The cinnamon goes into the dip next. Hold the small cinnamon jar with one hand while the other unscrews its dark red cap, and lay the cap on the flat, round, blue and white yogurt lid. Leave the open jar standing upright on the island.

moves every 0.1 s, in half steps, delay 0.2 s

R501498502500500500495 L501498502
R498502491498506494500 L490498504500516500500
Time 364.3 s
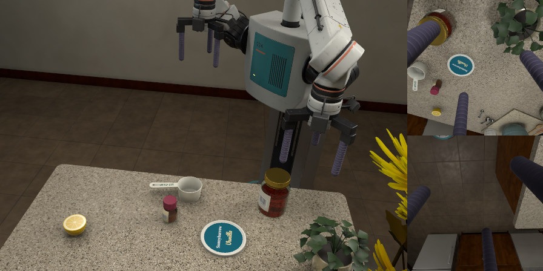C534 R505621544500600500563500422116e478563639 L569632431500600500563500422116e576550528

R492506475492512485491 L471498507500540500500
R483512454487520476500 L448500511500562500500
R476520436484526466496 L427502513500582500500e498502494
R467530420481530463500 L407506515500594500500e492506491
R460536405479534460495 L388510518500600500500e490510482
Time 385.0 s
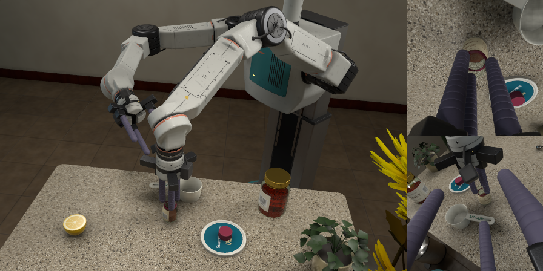C534 R471653471548528417432452445081e452634622 L488681442500600500576500566027e546582515

R503498503
L501496502500500500529
hold
hold
hold
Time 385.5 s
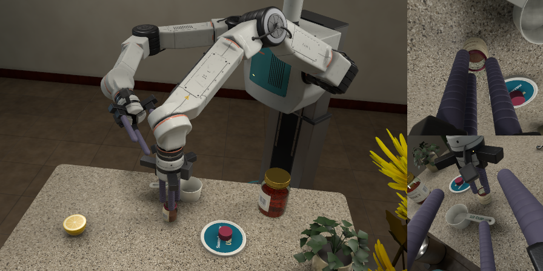C534 R471653471548528417432452445081e452634622 L487681442500600500576500566029e546582515

hold
hold
L504496502
L504478502
L503454503500500500518
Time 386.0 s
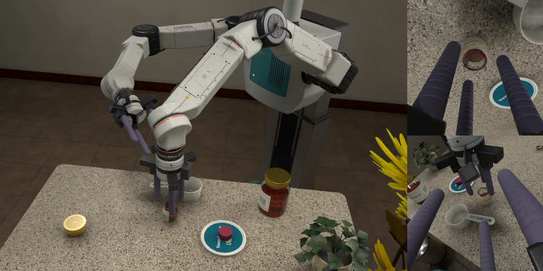C534 R471653471548528417432452445081e452634622 L488681442500600500576500566056e546582515

L508432506
L514420509
L517416514
L523422517
L524438519
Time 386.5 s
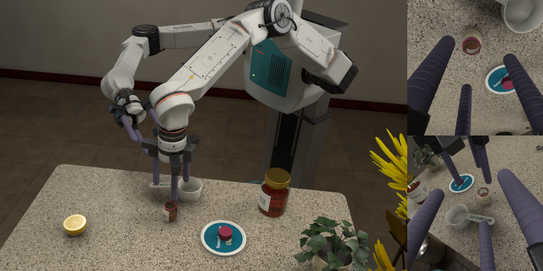C534 R471653471548528417432452445081e452634622 L490663444500600500576500566074e551574518

L520458517e521478500
L512478511
hold
hold
hold
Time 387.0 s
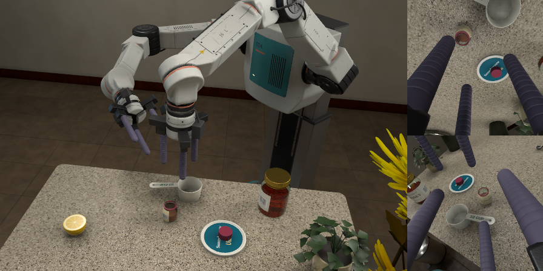C534 R471653471548528417432452445081e452635622 L493654447500600500575500566074e556567521

hold
hold
hold
hold
L503498500
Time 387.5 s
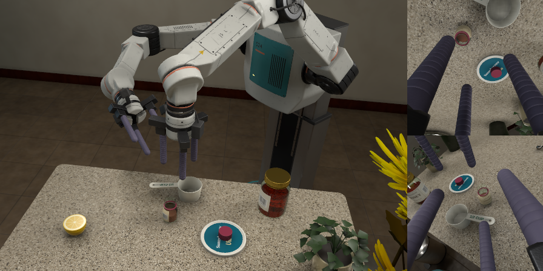C534 R471653471548528417432452445081e452634622 L493654447501600500575500566074e556567521

hold
hold
hold
hold
hold
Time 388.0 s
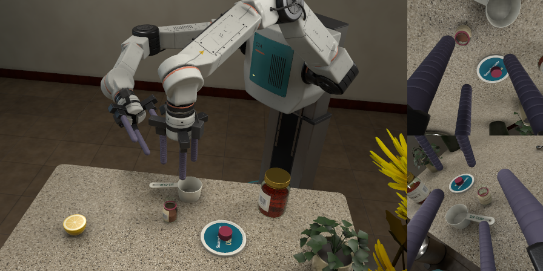C534 R471653471548528417432452445081e452634622 L493654447501600500576500566074e556567521

done
